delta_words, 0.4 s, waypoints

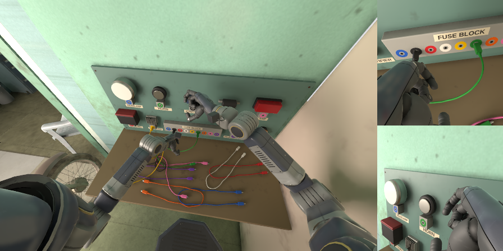R -16 370 406, -74 62 25, -15 -52 84, 25, tips 16 19 106, 16 74 107, 6 44 74, -10 40 66, -22 39 60. L -52 646 388, 45 89 -6, 11 -13 -99, 25, tips 16 -19 106, 17 -75 107, 7 -43 74, -10 -40 66, -21 -39 60. Base. Camera 758, 0 76 65, 100 0 0

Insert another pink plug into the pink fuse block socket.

R right 2 up 5 away 2 tipaway 1 tipleft 1 open 1t501500500m500500499r500500500l500500500 L right 119 down 78 near 38 tipaway 5 cw 14 tipright 4 open 1t500501500i500500500m500500500r500500500l500500500 B500500500
